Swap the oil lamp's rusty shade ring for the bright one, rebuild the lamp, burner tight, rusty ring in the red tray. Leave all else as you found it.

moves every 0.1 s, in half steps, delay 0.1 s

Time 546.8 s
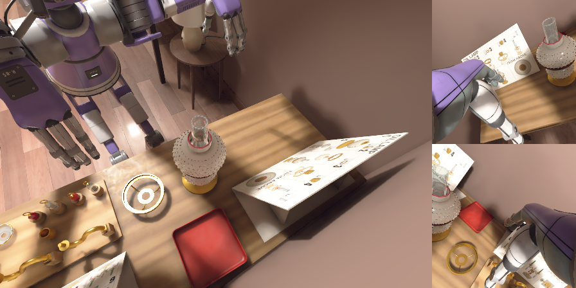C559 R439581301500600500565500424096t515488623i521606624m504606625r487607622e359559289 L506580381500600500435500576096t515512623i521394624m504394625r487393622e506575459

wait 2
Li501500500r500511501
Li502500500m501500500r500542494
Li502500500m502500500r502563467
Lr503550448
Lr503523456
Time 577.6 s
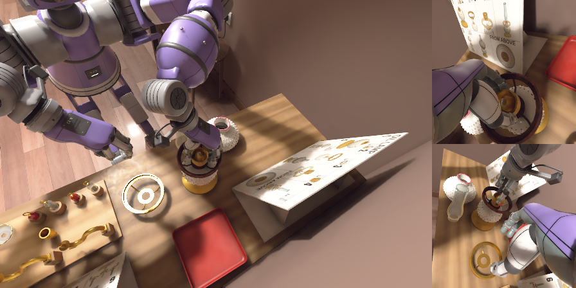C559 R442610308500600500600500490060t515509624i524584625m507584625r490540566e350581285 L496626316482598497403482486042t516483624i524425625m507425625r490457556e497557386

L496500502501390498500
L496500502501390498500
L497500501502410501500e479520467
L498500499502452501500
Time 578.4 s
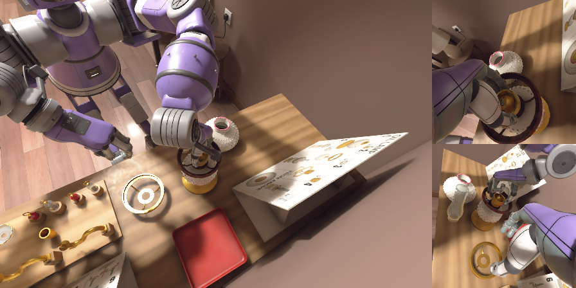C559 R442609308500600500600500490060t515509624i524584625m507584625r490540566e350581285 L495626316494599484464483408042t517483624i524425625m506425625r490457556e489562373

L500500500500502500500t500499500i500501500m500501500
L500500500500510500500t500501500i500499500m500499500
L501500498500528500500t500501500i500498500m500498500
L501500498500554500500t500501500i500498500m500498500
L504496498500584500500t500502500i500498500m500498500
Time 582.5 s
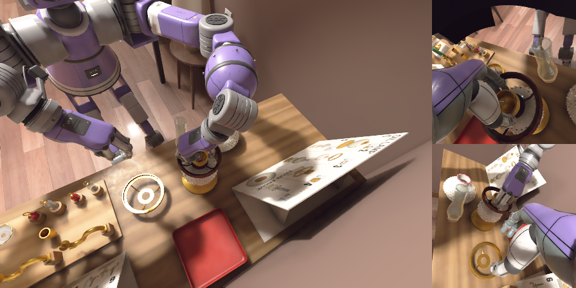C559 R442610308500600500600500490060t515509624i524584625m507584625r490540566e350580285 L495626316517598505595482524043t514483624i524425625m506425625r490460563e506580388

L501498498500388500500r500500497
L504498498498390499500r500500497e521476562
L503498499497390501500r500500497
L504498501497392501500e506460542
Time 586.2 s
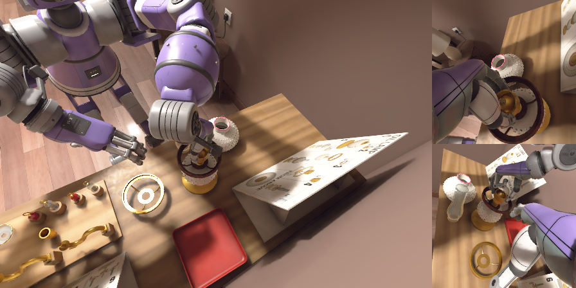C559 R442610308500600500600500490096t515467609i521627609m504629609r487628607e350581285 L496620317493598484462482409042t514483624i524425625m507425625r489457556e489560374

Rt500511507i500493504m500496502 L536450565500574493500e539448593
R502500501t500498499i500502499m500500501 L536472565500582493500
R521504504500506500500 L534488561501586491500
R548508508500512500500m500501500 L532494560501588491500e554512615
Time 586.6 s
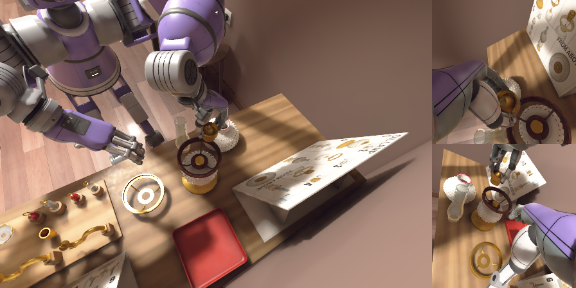C559 R442609309500600500600500490096t515473613i521622612m504626611r487628607e350581285 L502610329491599488422485439042t515483624i524425625m507425625r489457556e497550393

R582514514500520500500 L532500560502588494500e557542617
R612520516498526499500 L532502557502588494500e555568620
R624522520497530501500 L530502556500586493500e543580620
R630522521498530499500 L529500558500586493500e528582624
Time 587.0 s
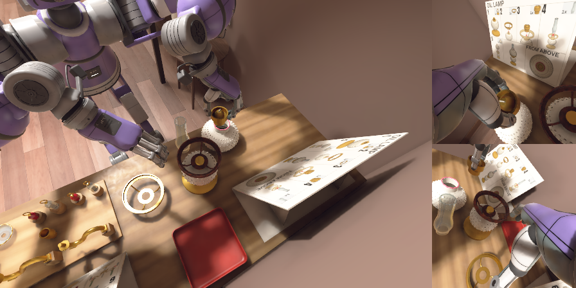C559 R459613311500600501597500476096t515466609i521627609m504627611r487628607e368579284 L509609342491599494400491502042t515483624i524425625m507425625r489457556e509558418

R630522521498530499500 L531500561500588493500e510578629
R625522521498530499500 L535502564500590493500
R600518516498526499500 L536502565500588493500
R569512512499518497500 L535500566500584493500
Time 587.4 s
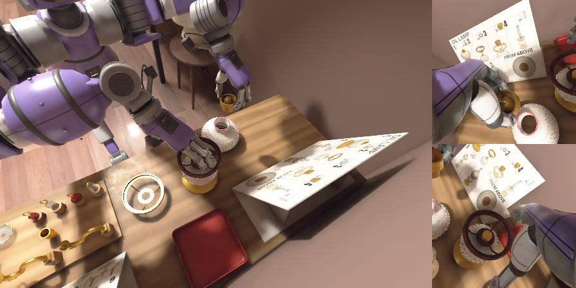C559 R486617315499600500589501455096t515466609i521627609m504627611r487628607e398578292 L516609355495600499422497563042t515483624i524425625m507425625r489457556e512574445

R536506504 L528500555499568494500
R512502501 L521500540499548494500
R501502498 L511500519499524497500
L503500507500508500500
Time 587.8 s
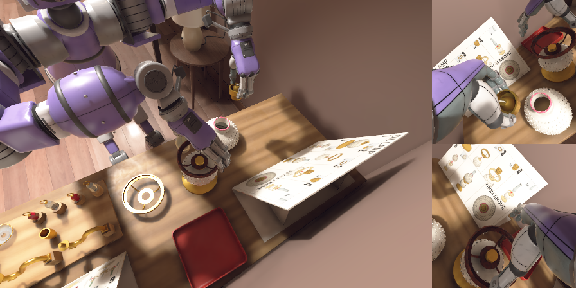C559 R496619317500600500585500448096t515466609i521627609m504627611r487628607e407578297 L523609368500600499465501594042t515483624i524425625m507425625r489457556e506582462

R500500500
hold
R500500500t500501502i500500501m500499502r500499501 L500500500
R500520500t500505504i500496503m500495504r500496504
R500542500t500505504i500495504m500495504
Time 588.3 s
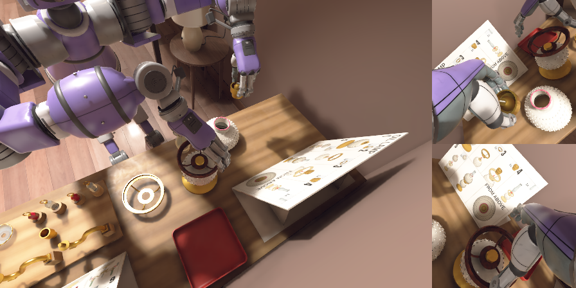C559 R496619317500600500586500448096t515466609i521627609m504627611r487628607e407578297 L523609368500600499466501594042t515483624i524425625m507425625r489457556e506583462

R500542500t500504503i500495504m500494504r500496504
R500528500i500496504m500495504r500495504
R500512500t500501501i500496504m500495504r500494504
R499506502t500502501i500495504m500495504r500494504
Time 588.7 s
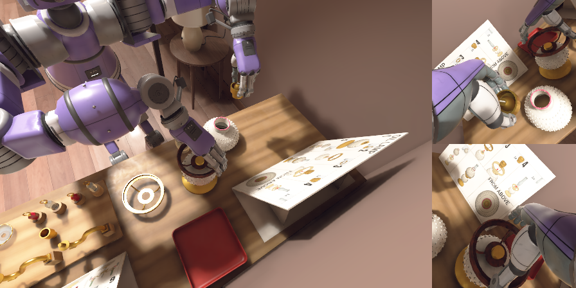C559 R496627317500600500586500448096t515472614i521621614m504620617r488622612e407582296 L523609368500600500466500594042t515483624i524425625m507425625r489457556e506583462

Rt500502501i500493504m500495503r500495504
R500502500t500503502i500492504m500494503r500495503
Rt500504503i500498501m500499500r500494503
Rt500504503r500494503
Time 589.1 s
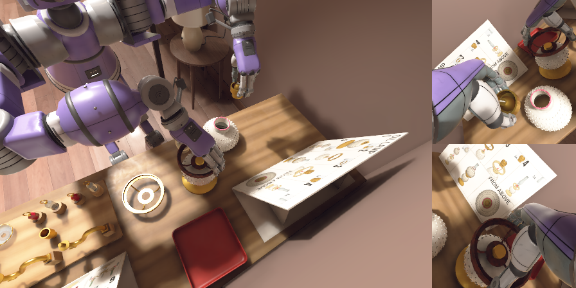C559 R496628317500600500586500448096t515475615i521615619m504615621r488615617e407583296 L523609368500600500466500594042t515483624i524425625m507425625r489457556e506583462

Rt500504502i500499500m500499500r500495503
Ri500495502m500496501r500499501
Rt500507502i500491503m500494502r500498501 L500500500500502500500
Rt500510503i500489504m500493502r500497501
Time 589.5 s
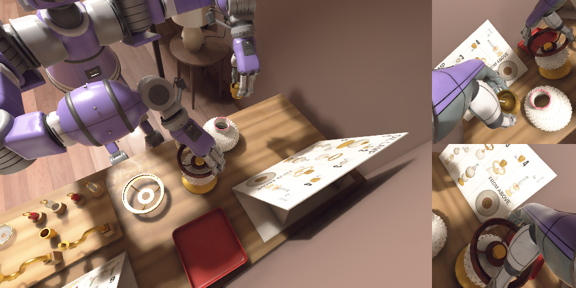C559 R496628317500600500586500448096t515478618i521615619m504615620r487612619e407583296 L523609368500600500467500594042t515483624i524425625m507425625r489457556e506583462

hold
hold
hold
R500476500
R500450493500502500500
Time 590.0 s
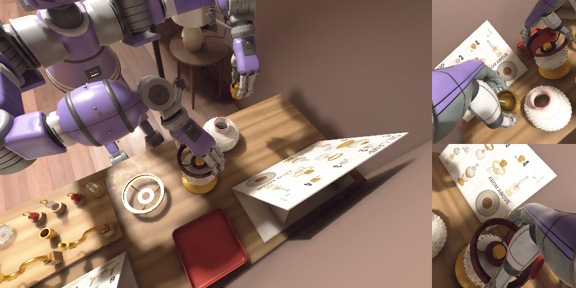C559 R496627317500600500586500448096t516479618i521615619m504614621r487611620e407583296 L523609368500600500467500594042t515483624i524425625m507425625r489457556e506583462

R504446469500504500500
R509464439499506502500t497508503r501497501
R517500408500508500500
R520538391500510500500
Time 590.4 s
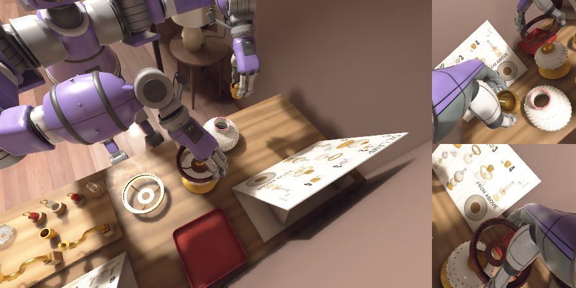C559 R498618308500600500584500445096t516478618i521614619m504614621r488611620e406578296 L523609368500600499467501594042t515483624i524425625m507425625r489457556e506583462

R518560382498510499500
R518570385498510499500
R518574392498510499500
R517578401498510499500
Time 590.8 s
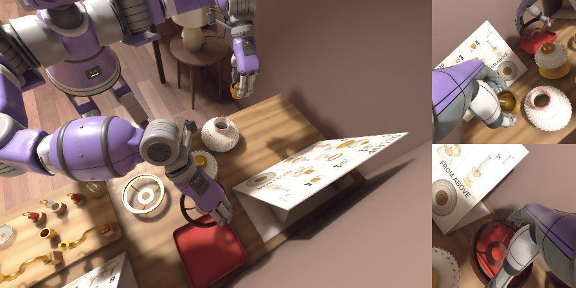C559 R502631283499600500579501439096t515478618i521613619m504613621r488610620e406585296 L523609368500600500467500594042t515483624i524425625m507425625r489457556e506583462

R513584415498508499500
R509580439498506499500
R505574463
R505562482
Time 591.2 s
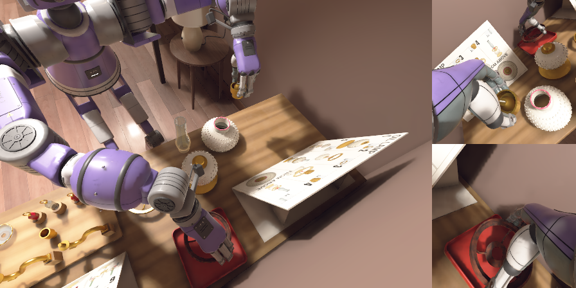C559 R504649266499600501576501435096t515478618i521613619m504613621r488610620e413595300 L523609368500600500467500594042t515483624i524425625m507425625r489457556e506583462

R503548492t500509503r500498500
R501532498
R502518501
Ri499491504r501500500
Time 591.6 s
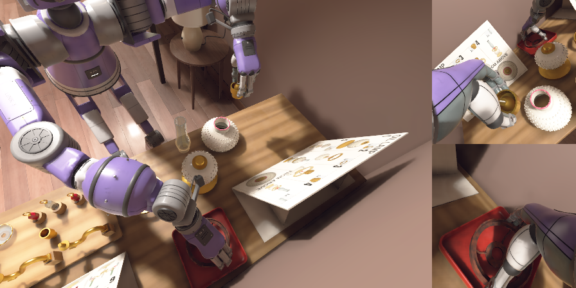C559 R505658265500600500576500435096t515478618i521613619m504613621r487610619e415600303 L523609368500600500467500594042t515483624i524425625m507425625r489457556e506583462

hold
hold
R500500500
Lm500509498
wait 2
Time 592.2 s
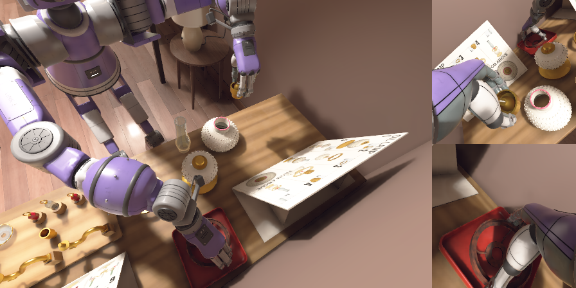C559 R505658265500600500576500435096t515478618i521614620m504613621r488611619e415600303 L523609368500600500467500594042t515483624i524425625m507425625r489457556e506583462

R500500500
Rt499508502i500490503r500499500
hold
hold
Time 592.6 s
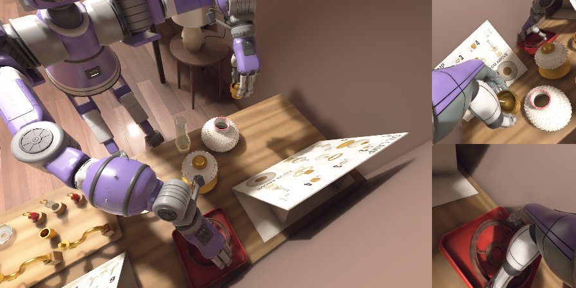C559 R505657265500600500576500435096t516478618i521614620m504614621r488611619e415600303 L523609368500600500467500594042t515483624i524425625m507425626r489457556e506583462

Rt498507502m500494502
R500502500500502500500t499503501i500495502m500497501r500499500
R500504500t500499500i500500501m500499500r501500500
R499504502500504500500t499499500i500501500m500501499r500501499
Rt503498499i500501499m500502499r500502499
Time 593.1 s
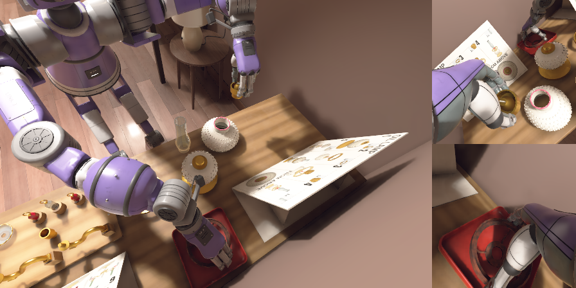C559 R505658265500600500575500434096t516477618i521616619m504615621r488611619e415600303 L523609368500600500467501594042t515483624i524425625m507425626r489457556e506583462

R500502500500502500500t501498498i500501498m500502498r500503498
R500498500500502500500t501497497i500503497m500503497r500504498
R498480503500500500500t499492494i500509493m500509493r500508494
R491460506500498500500t498491493i500510492m500511492r500512491
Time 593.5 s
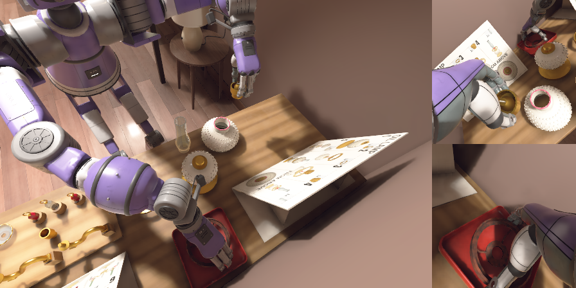C559 R505657265500600500574500432096t517474615i521618616m504618618r488615616e415600303 L523609368500600500467500594042t515483624i524425625m507425626r489457556e506583462

R467458521500504500500t498494495m500508494r500511492
R441464538500514500500i500503498
R418472551500524500500
R399478565502530501500
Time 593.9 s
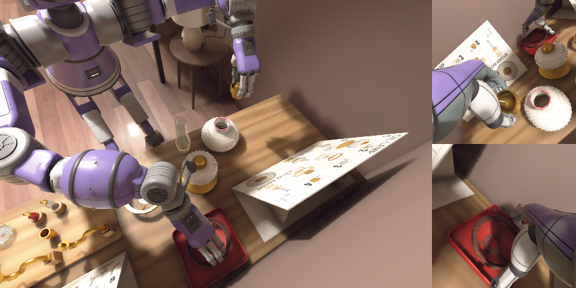C559 R493648273500600499567499426096t515466609i521627610m504627611r488628608e400594292 L523609368500600499467501594042t515483624i524425625m507425626r489457556e506583462

R388482575502534501500
R384486577502536501500
R384492577503534502500
R385500575503534502500
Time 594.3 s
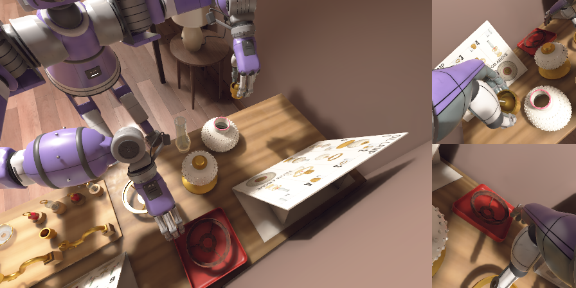C559 R468645289501600499546499411096t515466609i521627610m504627611r488628607e384592286 L523609368500600499467501594042t515483624i524425625m507425626r489457556e506583462

R404514561502528504500
R437530540502518504500
R472530520502510504500
R490516508501504503500
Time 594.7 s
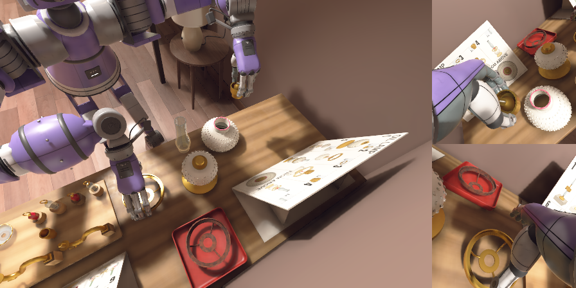C559 R454649298501600500533500405096t515466609i521627610m504627611r488628607e379594285 L523609368500600499467501594042t515483624i524425625m507425626r489457556e506583462

hold
hold
hold
R501526498t500506505i500494505m500495504r500494504
R501548498
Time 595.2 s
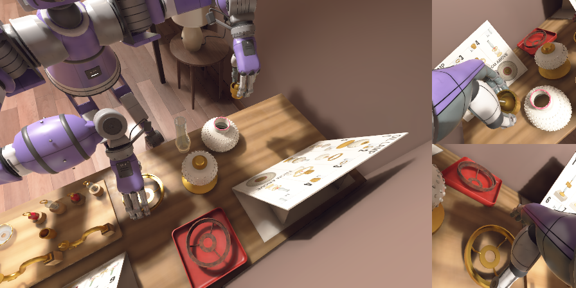C559 R453650299500600500532500405096t515466609i521627610m504627611r488628607e380595285 L523609368500600500467500594042t515483624i524425625m507425626r489457556e506583462

R500544500i500493505m500495504r500495504
R500524500i500493505m500495504r500496503
R500512500i500493504m500495503r500496503
R500506500t500501501i500494504m500495504r500496503
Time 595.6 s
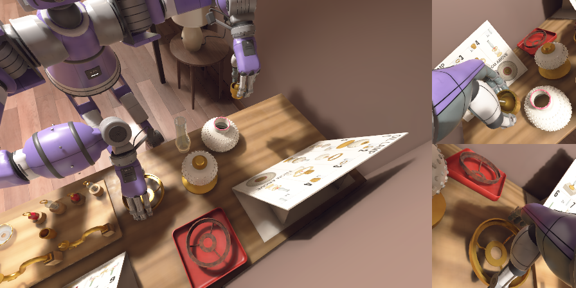C559 R453658299500600500532500405096t515472614i521619616m504621616r488621612e380599286 L523609368500600500467500594042t515483624i524425625m507425626r489457556e506583462

Rt500502501i500494503m500495503r500496503
Rt500504502i500501500m500495503r500496503
Rt500505503i500502499m500495503r500496503
Rt500501500m500496503r499495503
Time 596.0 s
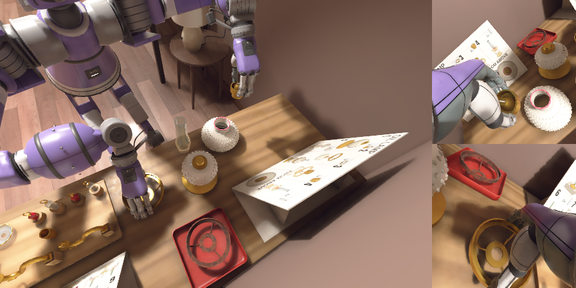C559 R453659298500600500532500405096t515474615i521614620m504615620r488616616e380600286 L523609368500600500467500594042t515483624i524425625m507425626r489457556e506583462

Rt500502501i500496502m500499500r499494504
Rt500507503i500493503
Rt500512505i500491504m500497500
Rt500512504i500491503m500495501r501497501
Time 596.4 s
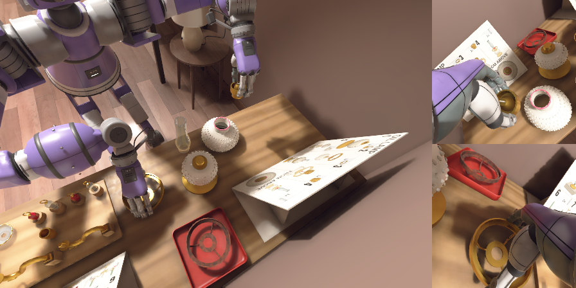C559 R453659299500600500532500405096t515476617i521614620m504614621r487610620e380600286 L523609368500600500467500594042t515483624i524425625m507425626r489457556e506583462

R500502500t499512504i500490504m500494502r501495501
Rt499512504
hold
R500500500m500494501r500497501
R502482501
R506456502500496500500
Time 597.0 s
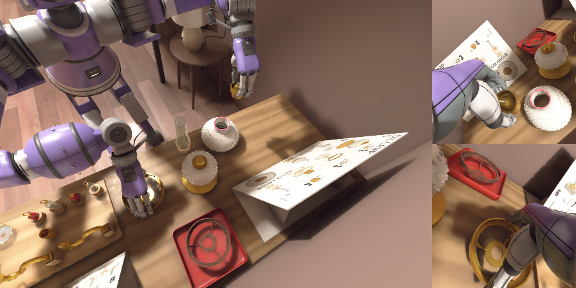C559 R453659299500600500532500405096t516478618i521614620m504614621r487610620e380600286 L523609368500600500467501594042t515483624i524425625m507425626r489457556e506583462

R522426510498488499500
R542408520497480498500t497511504r501496501
R559404530495472497500
R573410534495466497500
